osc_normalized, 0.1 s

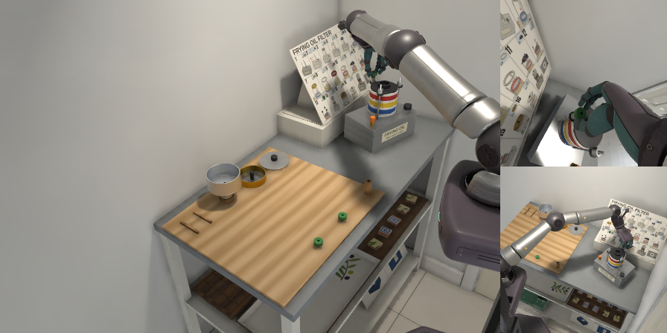R 449 -621 1113, 0 0 -100, -55 -83 0, 26, tips 16 26 124, 24 67 124, 6 68 125, -10 40 60, -21 40 54. Base. Camera 198 854 1769, 39 -71 -59, -90 -42 -8

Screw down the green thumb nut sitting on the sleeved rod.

[0.000, 0.003, -0.002, 0.003, -0.001, 0.212, 0.44, 0.000, 0.000, 0.000, 0.000, 0.000, 0.000, 0.000, 0.000, 0.000, 0.000, 0.000, 0.000, 0.000, 0.000, 0.000, 0.000, 0.000, 0.000]
